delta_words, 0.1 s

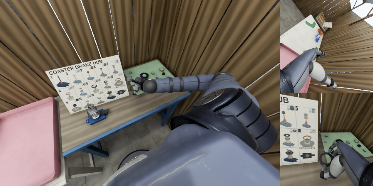R -43 556 430, -45 89 4, 7 -1 100, 29, tips 16 17 107, 16 78 108, 6 45 63, -10 43 56, -22 42 51. L -610 179 7, -60 -7 80, 75 -40 53, 96, tips 15 12 123, 21 -106 124, 4 -106 125, -13 -107 122, -28 -104 102. Base. Head -36 55. Camera 1518, 0 82 58, 100 0 0

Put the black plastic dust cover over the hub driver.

R left 41 up 10 near 32 ccw 6 close 15t500510497i501489496m500500501r500500501l501500501 L right 0 B500500500 E501500
